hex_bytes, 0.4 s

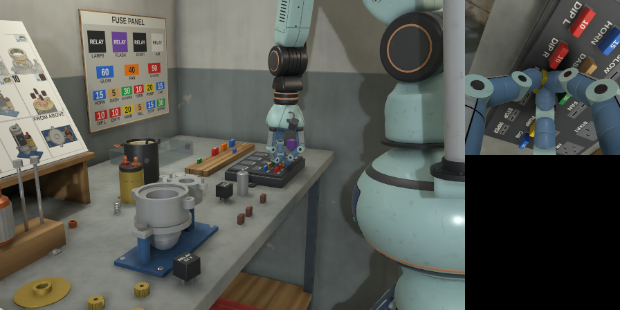R 130 287 1022, -1 100 1, -91 -1 41, 0, tips 0 -8 144, 5 6 144, -5 6 144. Base. Camera 329, 0 26 97, 100 0 0

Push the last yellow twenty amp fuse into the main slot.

7FD7FE7AF800800800F4D80069B8D799290C96167B90C953800800800
